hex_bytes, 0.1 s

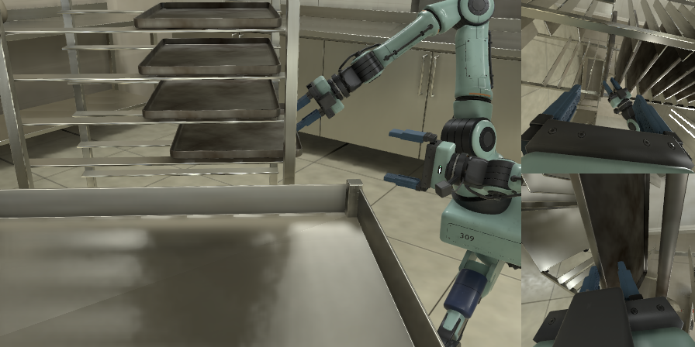R 88 386 1268, -80 60 -3, -60 -80 -3, 36. L 294 404 1050, -85 -1 53, 1 -100 1, 94. Camera 1297, 0 39 92, 100 0 0

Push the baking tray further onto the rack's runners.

8068548797F58068099EA800800800800800800000
